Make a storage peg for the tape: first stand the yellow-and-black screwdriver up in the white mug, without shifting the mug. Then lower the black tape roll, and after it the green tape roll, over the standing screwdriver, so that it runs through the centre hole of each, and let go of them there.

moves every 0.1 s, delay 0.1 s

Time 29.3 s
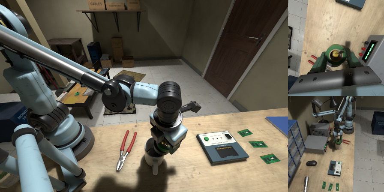C539 R518588298512599508557500418061

hold
hold
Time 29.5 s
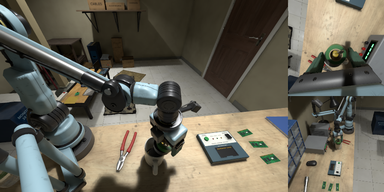C539 R518588298511599508557500418090

hold
hold
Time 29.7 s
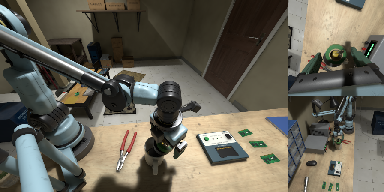C539 R518588298511599508557500418094

hold
R498488499
R495474500
R488465504
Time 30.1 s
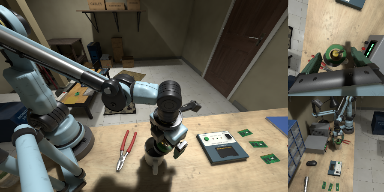C539 R518585298511599508557500418094

R482462510
R478458512
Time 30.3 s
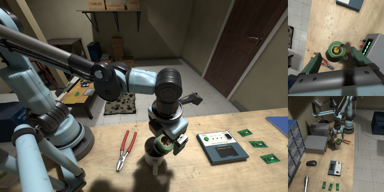C539 R515578299511599508557500418094

R478457512
R482465510
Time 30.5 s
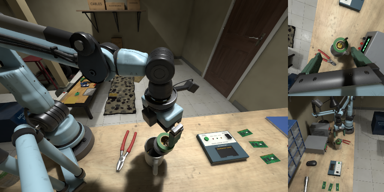C539 R510568302512599508557500418094

R488476507
R494487503
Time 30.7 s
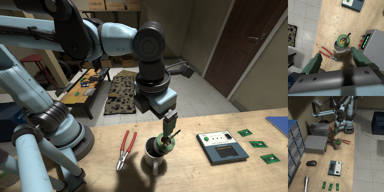C539 R507562304512599508557500418094

hold
hold
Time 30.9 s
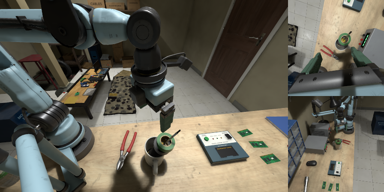C539 R506560304512599508557500418094

hold
hold
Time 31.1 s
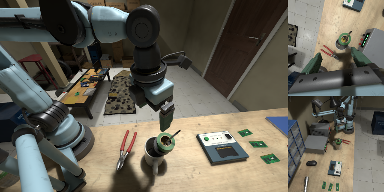C539 R506560304512599508557500418094

hold
hold
